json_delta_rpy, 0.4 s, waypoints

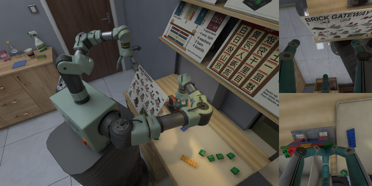R 559 -220 105, 1 0 -100, -86 -50 -1, 0, tips 0 -6 131, 5 3 132, -5 4 132. L 482 182 337, 0 0 -100, 0 -100 0, 142, tips 0 82 147, 71 -41 147, -71 -41 147. Base. Camera -127 -508 944, 51 51 -70, 65 -76 -8

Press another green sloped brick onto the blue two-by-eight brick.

{"right": {"position": {"x": -0.3, "y": -1.2, "z": 5.4}, "rotation": {"roll": -0.1, "pitch": 0.2, "yaw": 0.1}, "grip": 0.06, "thumb": {"thumb_x": 0.0, "thumb_y": 9.1, "thumb_z": -9.0}, "index": {"index_x": -16.0, "index_y": -8.9, "index_z": -16.0}, "middle": {"middle_x": 15.0, "middle_y": -8.9, "middle_z": -16.0}}, "left": {"position": {"x": 1.7, "y": -0.2, "z": -0.9}}}
